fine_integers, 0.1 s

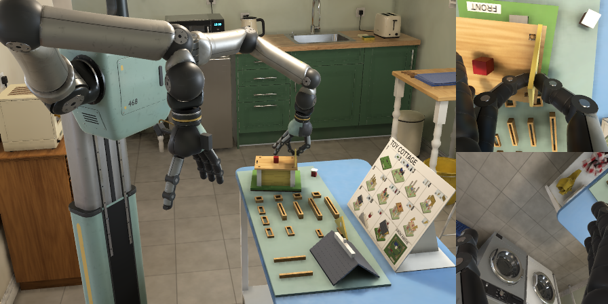R 496 -253 1242, 0 0 -100, 0 100 0, 126, tips 0 -75 145, 23 74 147, 0 74 147, -23 74 147. L 281 648 954, -19 7 -98, 86 50 -13, 0, tips 0 10 145, 23 -85 143, 0 -7 147, -23 -78 145. Base. Camera 1115 -978 1722, -54 75 -39, 82 57 -3
49645,-25251,124224,-6,-31396,14,12610,0,-7531,14509,2303,7364,14674,0,7364,14674,-2303,7363,14674,28137,64778,95365,-14755,-25390,522,0,0,998,14460,2303,-8480,14264,0,-701,14653,-2303,-7841,14453,0,0,0

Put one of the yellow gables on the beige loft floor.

49613,-25257,124234,-7,-31409,3,12610,0,-7528,14510,2303,7360,14675,0,7360,14675,-2303,7360,14675,28169,64809,94941,-14757,-25405,509,0,0,-233,13908,2303,-8925,13952,0,1225,13691,-2303,-7808,14468,9,-9,-2
